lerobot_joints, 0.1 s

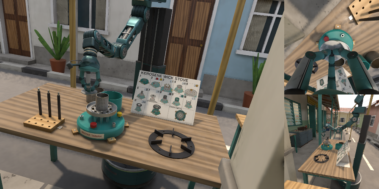R joints -14 44 73 20 -81 152, 626 176 259, 0 0 -100, -70 -71 0, 7, tips 0 -10 152, 11 6 152, -11 7 152. Torso joints 775. Base. Camera 1168 881 595, -76 -54 -36, -62 78 12
{"j1.pos": -14.3, "j2.pos": 43.5, "j3.pos": 72.7, "j4.pos": 19.8, "j5.pos": -81.0, "j6.pos": 151.8, "grip.pos": 5, "thumb_x.pos": 0.0, "thumb_y.pos": -10.3, "thumb_z.pos": 151.6, "index_x.pos": 10.8, "index_y.pos": 6.2, "index_z.pos": 151.7, "middle_x.pos": -11.3, "middle_y.pos": 6.5, "middle_z.pos": 151.7, "t1.pos": 774.5, "forward.pos": 0.0, "left.pos": 0.0, "turn_left.pos": 0.0}

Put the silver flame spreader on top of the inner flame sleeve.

{"j1.pos": -14.7, "j2.pos": 39.6, "j3.pos": 81.3, "j4.pos": 19.6, "j5.pos": -85.4, "j6.pos": 153.3, "grip.pos": 7, "thumb_x.pos": -1.0, "thumb_y.pos": 6.8, "thumb_z.pos": 141.6, "index_x.pos": -16.2, "index_y.pos": -4.8, "index_z.pos": 133.7, "middle_x.pos": 15.7, "middle_y.pos": -7.4, "middle_z.pos": 131.7, "t1.pos": 774.5, "forward.pos": 0.0, "left.pos": 0.0, "turn_left.pos": 0.0}
